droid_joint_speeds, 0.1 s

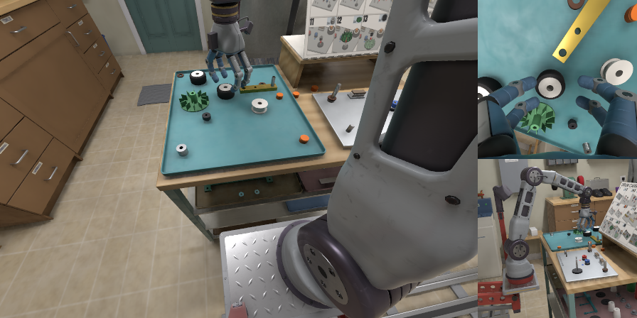R joints -16 15 102 0 64 159, 795 135 53, -1 -1 -100, -80 -59 1, 60, tips 19 -38 138, 18 38 138, -18 38 139, -18 -38 139. Torso joints 156. Base. Camera 318 179 317, 57 -9 -81, -16 -99 0

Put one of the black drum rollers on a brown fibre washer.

[-0.03, 0.03, -0.02, 0.00, -0.01, 0.03, 0.53, 0.000, 0.000, 0.000, 0.000, 0.000, 0.000, 0.000, 0.000, 0.000, 0.000, 0.000, 0.000, 0.000, 0.000, 0.000, 0.00]
